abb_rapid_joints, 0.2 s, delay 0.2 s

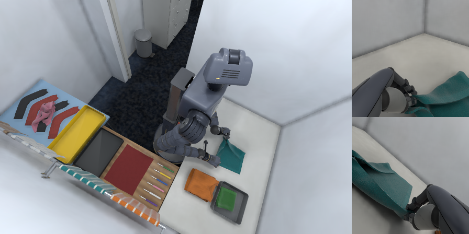R joints -24 15 -22 99 -30 -16 40, 377 -129 828, 35 9 -93, 90 22 36, 0, tips 15 42 124, 22 51 126, 6 50 125, -12 47 122, -27 49 109. L joints -8 9 -49 93 -49 -83 141, 373 94 840, 51 -15 -85, -29 -96 -1, 0, tips 13 -41 125, 22 -55 127, 2 -52 126, -13 -47 122, -28 -49 109. Torso joints 890. Base. Camera 48 -497 2085, -10 38 -92, 85 51 12
T_ROB_R: MoveAbsJ [-23.9,15.4,-22.1,99.1,-30.5,-16.2,40.0], vmax, fine, tool0;
T_ROB_R: g_MoveTo 0.0;
T_ROB_R: Set_thumb [15.4,42.4,124.3];
T_ROB_R: Set_index [22.2,51.1,125.9];
T_ROB_R: Set_middle [6.2,49.9,124.7];
T_ROB_R: Set_ring [-12.5,47.3,121.8];
T_ROB_R: Set_little [-27.4,49.1,109.4];
T_ROB_L: MoveAbsJ [-8.3,8.5,-49.1,93.1,-49.0,-82.6,140.8], vmax, fine, tool0;
T_ROB_L: g_MoveTo 0.0;
T_ROB_L: Set_thumb [13.3,-40.7,124.8];
T_ROB_L: Set_index [22.0,-54.6,126.8];
T_ROB_L: Set_middle [1.6,-52.5,126.1];
T_ROB_L: Set_ring [-12.6,-47.2,121.8];
T_ROB_L: Set_little [-28.1,-49.0,109.2];
Set_torso [889.6];
Set_base [0.0,0.0,0.0];

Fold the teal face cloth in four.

T_ROB_R: MoveAbsJ [-26.3,12.7,-19.5,97.4,-33.6,-12.6,39.8], vmax, fine, tool0;
T_ROB_R: Set_thumb [21.8,86.7,95.2];
T_ROB_R: Set_index [17.6,22.7,111.0];
T_ROB_R: Set_middle [4.8,37.2,117.6];
T_ROB_R: Set_little [-27.5,49.0,109.4];
T_ROB_L: MoveAbsJ [-9.4,8.3,-49.2,92.2,-49.6,-82.2,142.5], vmax, fine, tool0;
T_ROB_L: Set_thumb [22.0,-87.7,94.8];
T_ROB_L: Set_index [18.6,-24.7,111.5];
T_ROB_L: Set_middle [5.4,-38.0,118.2];
T_ROB_L: Set_ring [-12.5,-46.6,121.1];
T_ROB_L: Set_little [-28.0,-49.0,109.2];
